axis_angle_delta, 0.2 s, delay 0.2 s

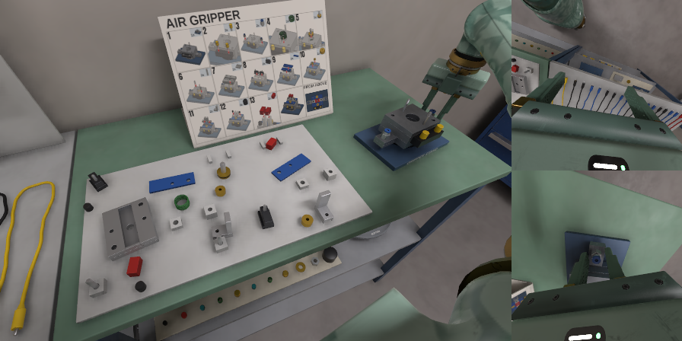R 415 -698 925, 1 1 -100, -94 -35 -2, 30. L 268 411 1123, 0 0 -100, 0 100 0, 110. Base. Head -29 49. Camera 156 -37 1317, 58 -32 -75, -48 -88 0

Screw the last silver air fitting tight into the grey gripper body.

right position: 0.1 0.0 0.0; rotation: -0.02 -0.01 1.00 48.3
left position: 0.0 0.0 0.0
base: 0.0 0.0 0.0
